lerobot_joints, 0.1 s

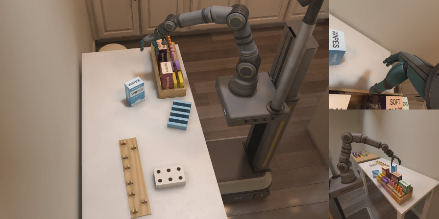R joints 30 14 4 101 0 28 -1, 513 -209 219, 1 0 -100, 90 -43 1, 74, tips 13 -4 104, 18 82 105, 3 82 106. Torso joints 576. Base. Camera 636 1169 1373, -9 -64 -76, -99 14 1
{"j1.pos": 29.6, "j2.pos": 13.8, "j3.pos": 3.5, "j4.pos": 100.6, "j5.pos": -0.4, "j6.pos": 28.2, "j7.pos": -0.9, "grip.pos": 92, "thumb_x.pos": 12.6, "thumb_y.pos": -4.0, "thumb_z.pos": 104.3, "index_x.pos": 18.0, "index_y.pos": 82.5, "index_z.pos": 105.4, "middle_x.pos": 3.3, "middle_y.pos": 82.4, "middle_z.pos": 105.5, "t1.pos": 575.5, "forward.pos": 0.0, "left.pos": 0.0, "turn_left.pos": 0.0}

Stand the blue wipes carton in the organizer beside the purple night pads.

{"j1.pos": 10.1, "j2.pos": 17.5, "j3.pos": -6.0, "j4.pos": 96.2, "j5.pos": -21.1, "j6.pos": 33.1, "j7.pos": 37.0, "grip.pos": 91, "thumb_x.pos": 12.7, "thumb_y.pos": -3.9, "thumb_z.pos": 104.4, "index_x.pos": 17.9, "index_y.pos": 82.4, "index_z.pos": 105.4, "middle_x.pos": 3.4, "middle_y.pos": 82.6, "middle_z.pos": 105.5, "t1.pos": 575.5, "forward.pos": 0.1, "left.pos": 0.0, "turn_left.pos": 0.0}
